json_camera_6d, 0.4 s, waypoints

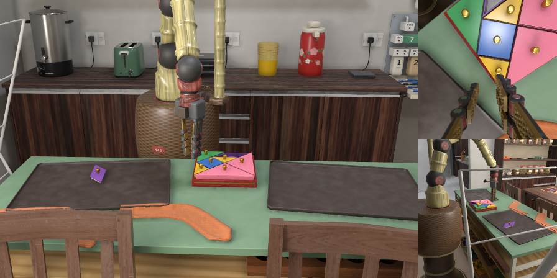R -59 38 1473, 1 93 36, 81 20 -55, 29. Base. Camera 675, 0 -93 -36
{"arm": {"position": [-0.059, 0.038, 1.473], "rotation": [0.582, -0.299, 0.756, 0.813, 0.204, -0.546], "gripper": 0.029}, "base": [0.000, 0.000, 0.000]}

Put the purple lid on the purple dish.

{"arm": {"position": [-0.210, 0.034, 1.485], "rotation": [0.583, -0.297, 0.756, 0.813, 0.211, -0.543], "gripper": 0.029}, "base": [0.000, 0.000, 0.000]}
